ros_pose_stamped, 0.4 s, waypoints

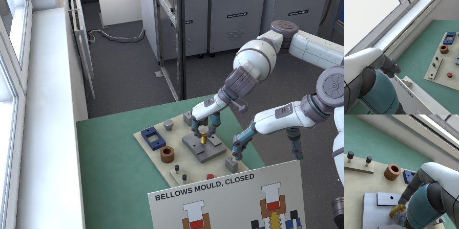R 782 -51 79, 3 -1 -100, 99 14 3, 4, tips 21 40 153, 24 75 154, 9 55 78. L 603 273 344, 0 0 -100, -100 0 0, 119, tips 21 14 152, 30 -130 154, 6 -130 154. Camera 728 901 998, 13 -75 -65, -99 -14 -4
right_pose: {position: {x: 0.7817, y: -0.0509, z: 0.0789}, orientation: {x: 0.654, y: 0.756, z: 0.005, w: 0.013}}
right_gripper: {position: 0.0041}
right_thumb: {thumb_x: 0.0211, thumb_y: 0.0404, thumb_z: 0.1527}
right_index: {index_x: 0.0239, index_y: 0.0746, index_z: 0.1541}
right_middle: {middle_x: 0.0088, middle_y: 0.0554, middle_z: 0.0785}
left_pose: {position: {x: 0.6026, y: 0.2729, z: 0.3437}, orientation: {x: 0.707, y: -0.707, z: 0.000, w: 0.000}}
left_gripper: {position: 0.1190}
left_thumb: {thumb_x: 0.0215, thumb_y: 0.0136, thumb_z: 0.1519}
left_index: {index_x: 0.0299, index_y: -0.1296, index_z: 0.1536}
left_middle: {middle_x: 0.0058, middle_y: -0.1301, middle_z: 0.1545}

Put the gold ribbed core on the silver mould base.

right_pose: {position: {x: 0.7815, y: -0.0508, z: 0.0768}, orientation: {x: 0.654, y: 0.756, z: 0.006, w: 0.013}}
right_gripper: {position: 0.0000}
right_thumb: {thumb_x: 0.0211, thumb_y: 0.0414, thumb_z: 0.1527}
right_index: {index_x: 0.0239, index_y: 0.0735, index_z: 0.1541}
right_middle: {middle_x: 0.0088, middle_y: 0.0554, middle_z: 0.0784}
left_pose: {position: {x: 0.6023, y: 0.2728, z: 0.3435}, orientation: {x: 0.707, y: -0.707, z: 0.000, w: 0.000}}
